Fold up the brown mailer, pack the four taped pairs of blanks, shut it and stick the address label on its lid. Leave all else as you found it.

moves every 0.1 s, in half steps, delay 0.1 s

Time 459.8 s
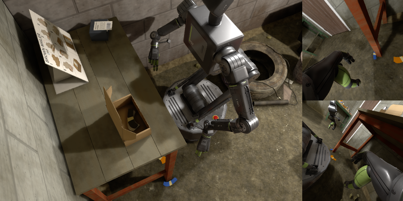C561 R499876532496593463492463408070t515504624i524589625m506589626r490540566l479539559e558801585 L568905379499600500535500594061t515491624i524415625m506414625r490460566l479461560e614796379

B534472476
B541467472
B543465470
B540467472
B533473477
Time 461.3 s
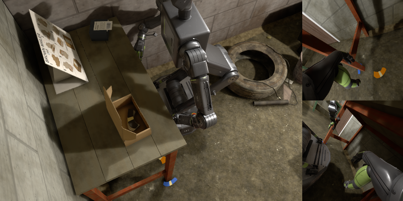C561 R471877552492593463480463409070t515504624i524589625m506589626r490540566l479539559e537802596 L520906391500600500547500588061t515491624i524415625m506414625r490460566l479461560e565796384

R500522500e502524500 L500522500e500524500
R500530500e502532502 L498530500e502532500
R498540500e500540500 L498540500e500540500
R498546500e498544498 L500548500e498546504
R500550498e498546496 L500550500e498548506
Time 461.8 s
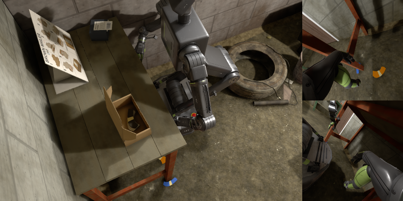C561 R471887552492593463480463409070t515504624i524589625m506589626r490540566l479539559e537811595 L520916391500600500547500588061t515491624i524415625m506414625r490460566l479461560e565806385

R500546498e500542498 L500544500e500544502
R498540500e500540500 L500540500e502540500
R498538500e500540500 L500538498e502540500
R500540500e500540500 L498540500e500540500
R500538500e502538500 L498538500e500538498
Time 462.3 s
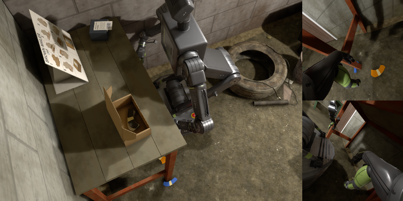C561 R471899552492593463480462409070t515504624i524589625m506589626r490540566l479539559e537823595 L520928391500600500547500588061t515491624i524415625m506414625r490460566l479461560e565818385

R500540500e500540500 L498540500e500540500
R500538500e500540500 L500538500e502540500
R498536500e502538502 L500536500e502538498
R498540500e500540500 L500538500e500540498
R500540500e500540500 L500540500e500540500
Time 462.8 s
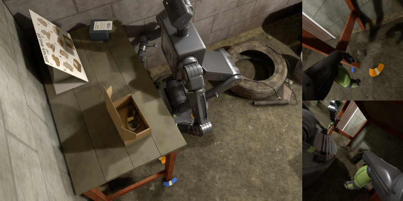C561 R471910552492593463480463409070t515504624i524589625m506589626r490540566l479539559e537834595 L520938391500600500547500588061t515491624i524415625m506414625r490460566l479461560e565829385

R500540500e500540500 L500542500e500542502
R500538500e502540500 L498538500e500540500
R498540500e500540500 L498538500e500540500
R498538500e502538500 L500536498e500538498
R498538500e502538500 L500538500e500538498
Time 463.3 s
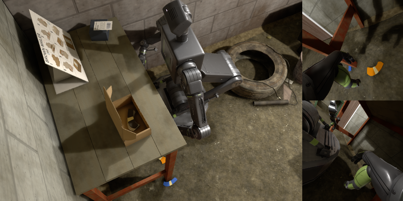C561 R471921552492593463480463409070t515504624i524589625m506589626r490540566l479539559e537845595 L520949391500600500547500588061t515491624i524415625m506414625r490460566l479461560e565840385

R500538500e502538502 L500538500e500540500
R500540500e502540500 L500540500e502542500
R500538500e502540500 L500540500e502540500
R500540500e502540500 L500540500e500540500
R500540500e500540500 L500540500e500540500
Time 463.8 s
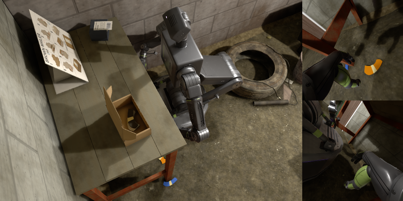C561 R471932552492593463480463409070t515504624i524589625m506589626r490540566l479539559e537856595 L520961391500600500547500588061t515491624i524415625m506414625r490460566l479461560e565851385

R498538500e500540500 L498538500e500540500
R498532500e502536502 L498532500e502536496
R500524500e506532506 L500524500e502530492
R500516500e504520504 L500516500e502520494
hold
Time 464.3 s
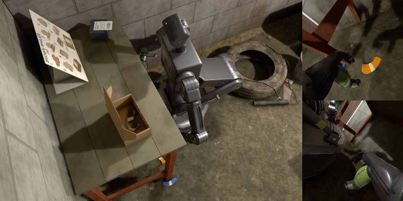C561 R471940552492593463480463409070t515504624i524589625m506589626r490540566l479539559e538865596 L520969391500600500547500588061t515491624i524415625m506414625r490460566l479461560e565859384

hold
L482530502t500502500i500498500m500499500
L462558506500502500500
L456564508
L464556506500502500500
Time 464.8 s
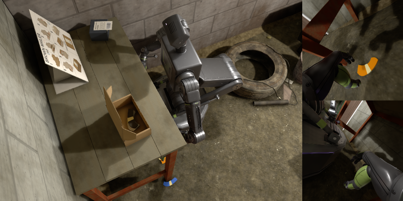C561 R471940552492593463480463409070t515504624i524589625m506589626r490540566l479539559e537865596 L513978392500600500547500588064t515493624i524414625m506414625r490460566l479461560e560867391

L472552504500502500500
L478548504500502500500
L486542502
L494538500
L498534500
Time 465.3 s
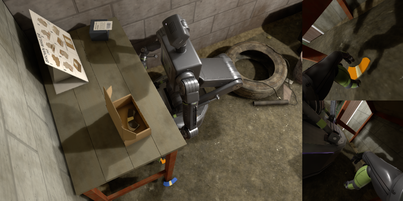C561 R471940552492593463480463409070t515504624i524589625m506589626r490540566l479539559e537865596 L508991393500600500549500587064t515493624i524413625m506414625r490460566l479461560e553876402

L500528502
L500516500
hold
hold
hold
hold
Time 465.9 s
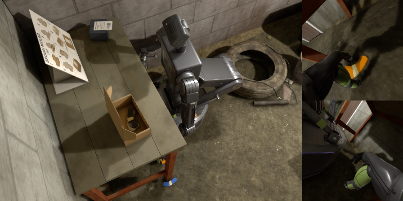C561 R471940552492593463480463409070t515504624i524589625m506589626r490540566l479539559e537865596 L508995393500600500548500587064t515493624i524413625m506414625r490460566l479461560e550878406

hold
L504500500500502500500
hold
L502502500
hold
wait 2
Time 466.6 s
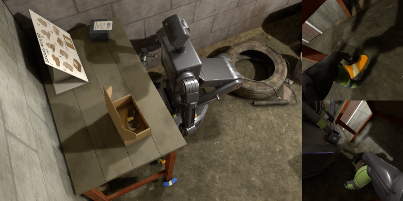C561 R471940552492593463480463409070t515504624i524589625m506589626r490540566l479539559e537865596 L509995393500600500549500587064t515493624i524413625m506414625r490460566l479461560e550878407

L500502500
L500506500
L500508500
L500506500
L500506500
L500500500
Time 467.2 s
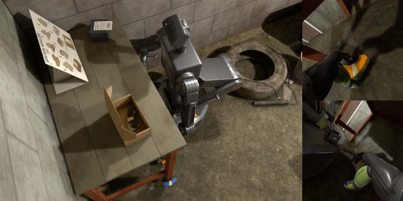C561 R471940552492593463480462409070t515504624i524589625m506589626r490540566l479539559e537865596 L509997393500600500549500587064t515493624i524414625m506414625r490460566l479461560e549879408

Lm500499501
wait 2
Lm500499500
hold
L502500500
Lm500499500
L500498500
L500498500t500495500i500505500m500505500
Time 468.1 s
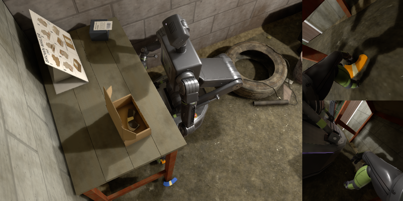C561 R471940552492593463480463409070t515504624i524589625m506589626r490540566l479539559e537865596 L509997393500600500549500587065t515493624i524413625m506413625r490460566l479461560e550879408

hold
Li500505500m500505500
Lt500496500i500505500m500505500
Lt500496500i500505500m500505500
Lt500496500i500505500m500505500
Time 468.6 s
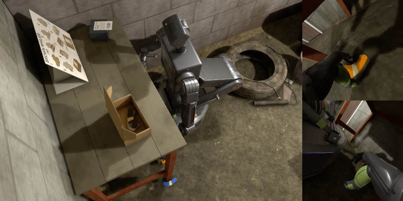C561 R471940552492593463480463409070t515504624i524589625m506589626r490540566l479539559e537865596 L509996393500600500549500587053t515488624i524420625m506419625r490460566l479461560e550879408

Lt500496500i500505500m500505500
Lt500496500i500505500m500505500
Lt500496500i500505500m500505500
Lt500496500i500505500m500505500
Lt500501500i500506500m500501500
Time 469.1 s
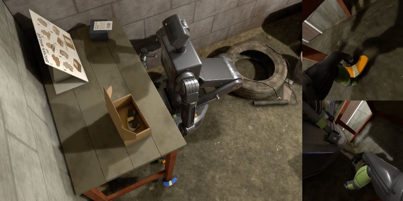C561 R471940552492593463480463409070t515504624i524589625m506589626r490540566l479539559e537865596 L509996393500600500549500587040t515483625i524428626m506427626r490460566l479461560e550879408

Lt500496499i499502499m500501499
Lt501491499i499502499m500503499r500499498l500499498
Lt501486498i499503499m500505499r500500497l501500497
Lm500505499r500500497l501499497
Li500507499m500506498r500500497l501499497
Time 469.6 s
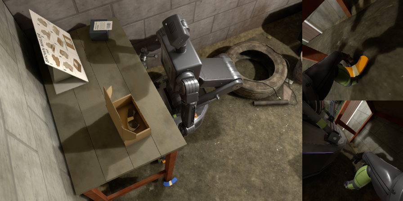C561 R471940552492593463480463409070t515504624i524589625m506589626r490540566l479539559e537865596 L509996393500600500549500587038t515481624i524428625m506427625r490460563l479461557e550879408

Lm500507498r500500497
Lr500500497l500500498
Lr500500497l500500498
hold
Lt501488498i499506499r500499497l500499498
hold
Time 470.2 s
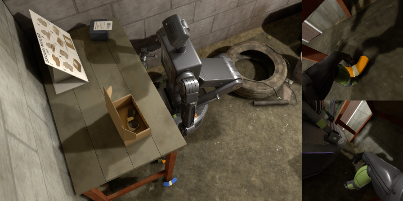C561 R471940552492593463480463409070t515504624i524589625m506589626r490540566l479539559e537865596 L509996393500600500549500587038t515481624i524429625m507428625r490460559l479460553e550879408

L498498500
Lr499499499l500499499
hold
hold
L500490500r500499499
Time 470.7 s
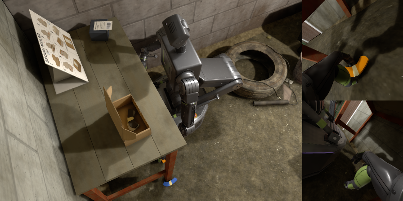C561 R471940552492593463480463409070t515504624i524589625m506589626r490540566l479539559e537865596 L509996393500600500549500587038t515481624i524429625m507428625r490458557l478458551e550879408

L500476500
L504464498
L508456500
L516450500
L524444498
